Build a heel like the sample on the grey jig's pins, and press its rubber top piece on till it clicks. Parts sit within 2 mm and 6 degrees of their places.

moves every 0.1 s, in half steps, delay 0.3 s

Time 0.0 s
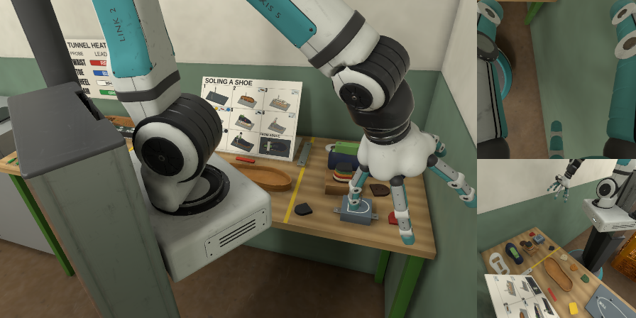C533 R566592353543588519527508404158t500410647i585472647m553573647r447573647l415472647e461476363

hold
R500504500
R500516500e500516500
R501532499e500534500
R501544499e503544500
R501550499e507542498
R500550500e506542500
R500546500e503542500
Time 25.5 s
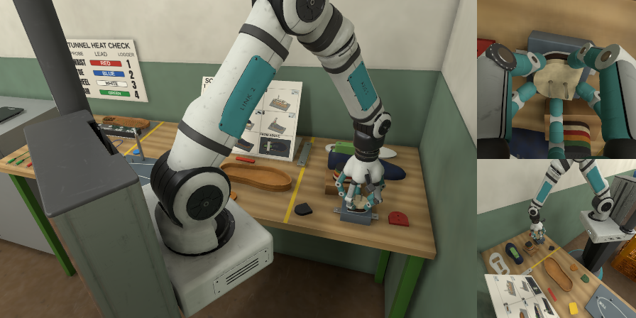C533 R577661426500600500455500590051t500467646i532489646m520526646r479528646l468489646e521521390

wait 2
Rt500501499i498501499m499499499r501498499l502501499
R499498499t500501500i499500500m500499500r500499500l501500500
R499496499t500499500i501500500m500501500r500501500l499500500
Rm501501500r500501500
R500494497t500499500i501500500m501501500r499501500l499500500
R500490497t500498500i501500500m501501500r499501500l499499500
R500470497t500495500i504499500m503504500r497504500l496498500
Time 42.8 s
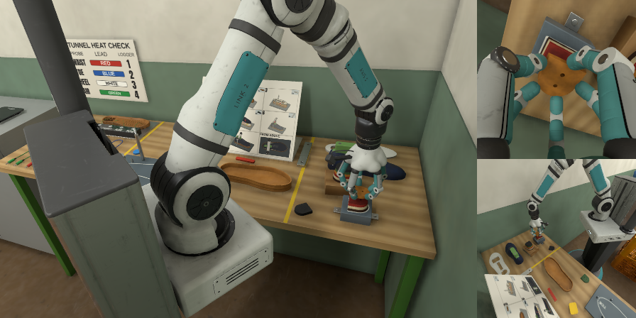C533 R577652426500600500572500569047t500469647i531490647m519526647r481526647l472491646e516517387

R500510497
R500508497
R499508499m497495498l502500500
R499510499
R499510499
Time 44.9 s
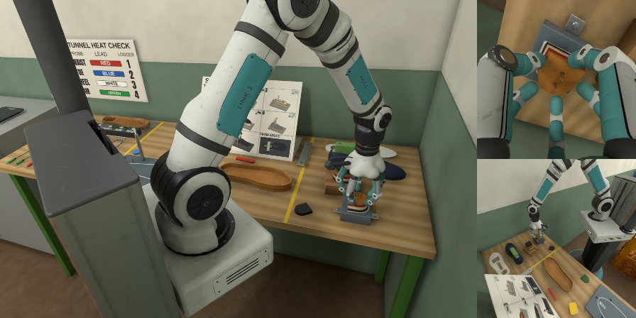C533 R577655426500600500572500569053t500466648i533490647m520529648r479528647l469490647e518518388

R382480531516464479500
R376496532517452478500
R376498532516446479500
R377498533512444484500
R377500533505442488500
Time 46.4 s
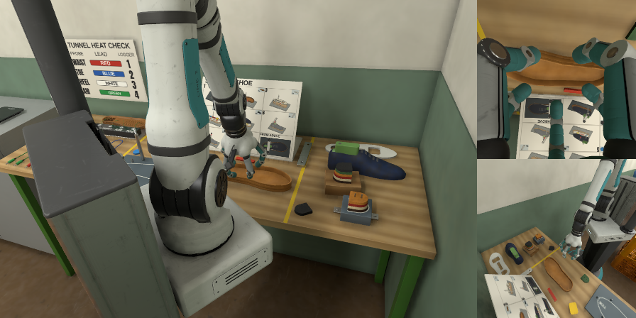C533 R491642452507596526458479588067t500459647i540487647m524534647r476534647l461487647e476502374

R403558532473462500500
R428580524482474500500
R460578512489486501500
R485560505496494502500
R499532499
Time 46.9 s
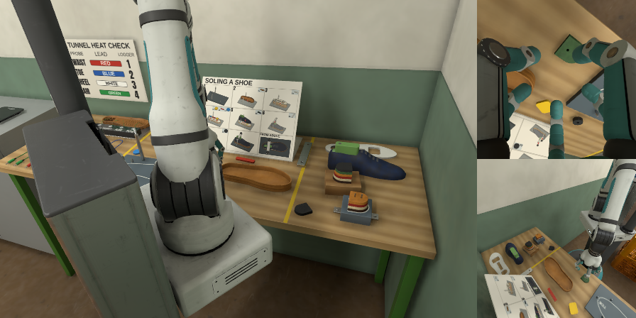C533 R460649461500600505423497563067t500459647i539487647m524534647r476534647l461487647e468508394

hold
hold
R500498500
hold
hold
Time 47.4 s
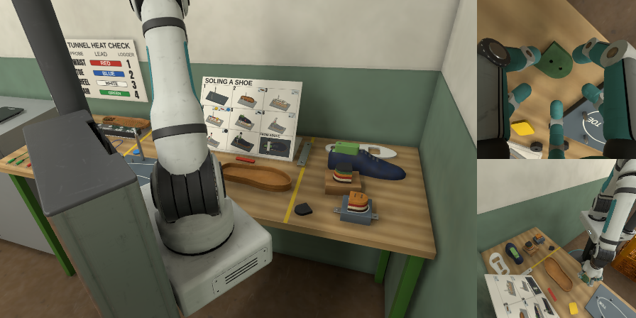C533 R455663463500600500418500558067t500459647i539487647m524534647r476534647l461487647e465515407

hold
R501500501
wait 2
R500498497
hold
R500504497
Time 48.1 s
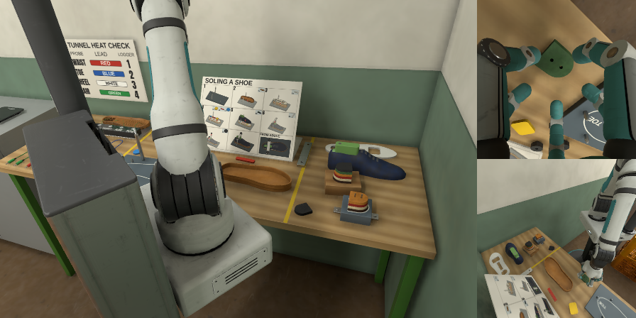C533 R455663464500600500419500558067t500459647i539487647m524534647r476534647l461487647e465515407

R500516497500498500500
R500530497
R501540496
R501540496
R501530496
R500516497
R500506497
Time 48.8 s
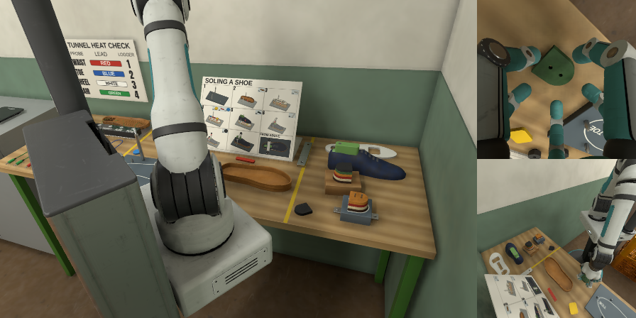C533 R455669463500600500418500557067t500459647i539487647m524534647r476534647l461487647e464518412

hold
Rl500501500
Ri500501500
Rt500503500i497502500m498498500r502497500l503502500
Rt500507500i494503500m496495500r504495500l506503500
Rt500510500i491504500m494492500r506492500l509504500
Rt500512500i489504500m493491500r507491500l511504500
Rt500512500i489503500m493491500r507490500l511503500
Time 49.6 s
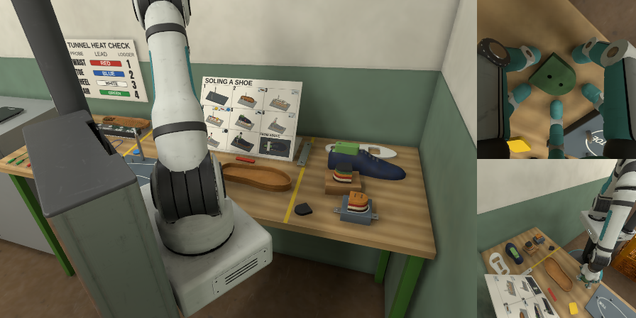C533 R455672463500600500418500557066t500459647i539487646m524533646r476533646l461487646e463520414

Rt500505500i495501500m497496500r503496500l505501500
Rt500501498i499500498m498497498r501499498l503500498
Rt500501498i499500498
hold
Rm498498499l502501499
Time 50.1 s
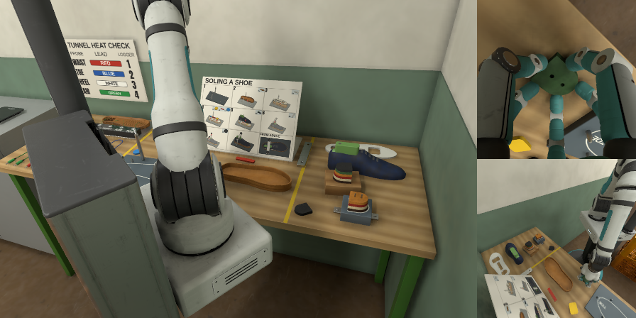C533 R455672463500600500418500557046t500470648i529491647m519526647r482524647l471491647e463520414

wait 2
R501486499t500503499i497501499m498496499r501498500l504501499
R503462497m497496499r502498500
R507424495503504500500
R516398490504512501500r502498499
R543394485513528503500m497496498
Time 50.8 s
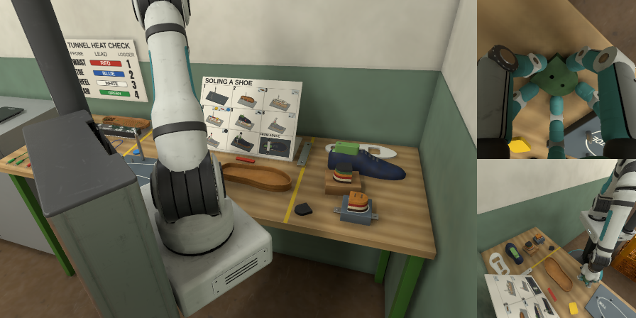C533 R455672463500600500418500557046t500469646i529491646m519526646r482525645l471491646e463520414

R569410476520546504500
R587436470523562507500
R593460470523572507500
R594480469520576507500
R596490467519576509500
